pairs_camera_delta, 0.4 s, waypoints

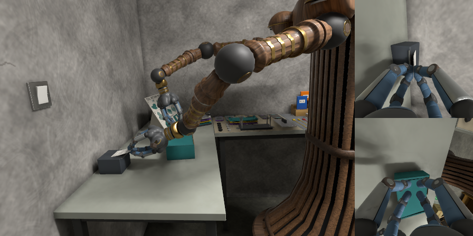R -8 21 1283, 36 91 19, 64 -9 -76, 27, tips 0 -23 179, 24 0 179, 0 24 179, -23 0 179. L -210 142 1024, -90 37 22, -39 -48 -79, 2, tips 0 10 178, 11 0 178, 0 -11 177, -11 0 178. Base. Camera 1236, -8 -97 -21

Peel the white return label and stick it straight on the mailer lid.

R: position x=+0 y=+0 z=+0 grip=+1 thumb thumb_x=+0 thumb_y=+0 thumb_z=+1 index index_x=+0 index_y=+0 index_z=+0 middle middle_x=+0 middle_y=+0 middle_z=+0 ring ring_x=+0 ring_y=+0 ring_z=+0 | L: position x=+39 y=-44 z=+0 rotation rx=+0.0 ry=-0.5 rz=-0.2 grip=-2 thumb thumb_x=+0 thumb_y=-10 thumb_z=-6 index index_x=-12 index_y=+1 index_z=-7 middle middle_x=+0 middle_y=+11 middle_z=-6 ring ring_x=+15 ring_y=+0 ring_z=-9 | base forward=+0 left=+0 turn_left=+0.0
